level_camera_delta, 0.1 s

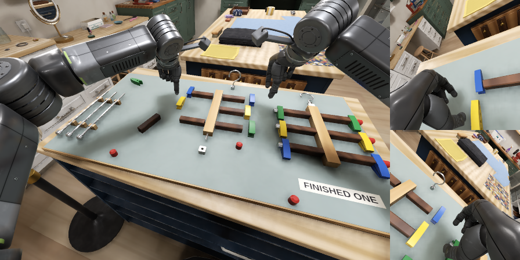R 227 273 438, 0 100 0, 14 0 99, 24, tips 15 19 124, 15 75 125, 6 43 75, -10 40 66, -21 39 59. L -77 313 524, 0 100 0, 17 0 -99, 20, tips 15 -22 124, 15 -71 125, 6 -43 74, -10 -40 66, -22 -39 59. Base. Camera 390, -2 72 70, 100 2 0

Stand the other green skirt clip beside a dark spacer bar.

R500500500500500500499t500500500i500500500m500500499r500500500l500500500 L500500500500500500501t500500500i500500500m500500500r500500500l500500499 B501488529
